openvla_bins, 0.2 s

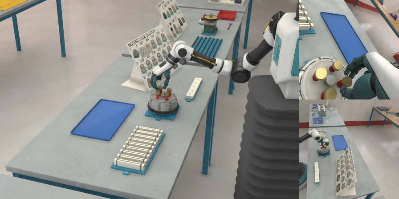R 56 -64 2102, -1 88 48, -97 12 -22, 25, tips 15 27 124, 24 67 125, 6 67 126, -10 40 66, -22 40 59. Base. Camera 1054, 1 -88 -47

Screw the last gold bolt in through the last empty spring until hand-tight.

128 128 128 128 60 92 67 128 128 128 128 128 128 128 128 128 128 128 128 129 127 129 128 128 128
